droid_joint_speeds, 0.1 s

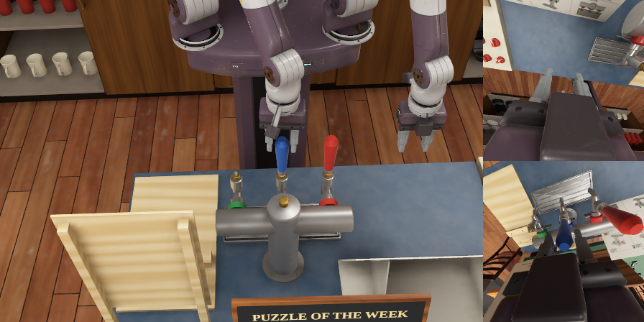R joints -32 17 29 95 -1 40 -142, 384 10 369, -1 -1 -100, 10 99 -1, 42. L joints 23 9 42 103 -1 26 -23, 352 316 317, -1 0 -100, -1 -100 0, 44. Torso joints 850. Base. Camera 1235 -33 1326, -64 -4 -76, 0 100 -5

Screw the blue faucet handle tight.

[0.01, -0.02, 0.03, 0.03, -0.01, -0.11, -0.52, 0.55, 0.00, 0.00, 0.00, 0.00, 0.00, 0.00, 0.00, 0.53, 0.000, 0.000, 0.000, 0.00]
